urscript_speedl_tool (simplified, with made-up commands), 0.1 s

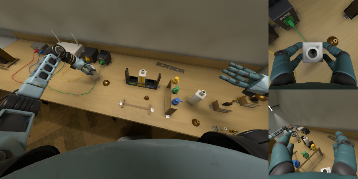R 409 288 276, -66 7 75, 71 37 60, 112, tips 19 -66 131, 19 66 131, -19 66 131, -19 -66 131. L -323 488 481, 39 87 30, 61 0 -79, 49, tips 19 31 131, 19 -34 131, -19 -36 131, -19 35 131. Base. Camera 594, 0 85 53, 100 0 0

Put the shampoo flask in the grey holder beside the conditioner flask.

right: speedl(in_tool([0.000, 0.000, 0.000, 0.00, 0.00, 0.00]), a=5)
right: rq_move(0)
right: set_thumb([0.000, 0.000, 0.000])
right: set_index([0.000, 0.000, 0.000])
right: set_middle([0.000, 0.000, 0.000])
right: set_ring([0.000, 0.000, 0.000])
left: speedl(in_tool([0.000, 0.000, 0.000, 0.00, 0.00, 0.00]), a=5)
left: rq_move(156)
left: set_thumb([0.000, 0.013, 0.001])
left: set_index([0.000, -0.017, -0.005])
left: set_middle([0.000, 0.013, 0.000])
left: set_ring([0.000, -0.013, 0.000])
set_base([0.000, 0.000, 0.00])
